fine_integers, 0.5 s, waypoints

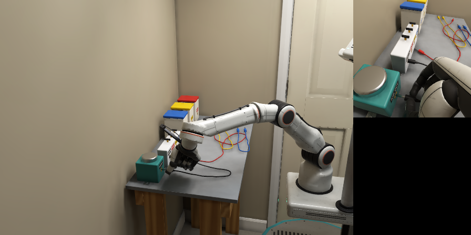R 681 347 888, 47 12 -88, -8 -98 -17, 0, tips 26 50 155, 26 79 157, 10 65 89, -15 61 79, -31 60 72. Base. Camera 283 1539 1624, 27 -89 -36, -96 -27 -4
68141,34703,88808,-28989,1858,-7120,48,2574,4983,15466,2601,7868,15710,950,6453,8914,-1473,6132,7909,-3132,5987,7186,0,0,0

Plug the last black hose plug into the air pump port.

68778,34674,88775,-28982,1864,-7135,0,2720,6639,14747,2902,6328,14863,953,6341,8955,-1469,6125,8032,-3100,5889,7233,19,6,1
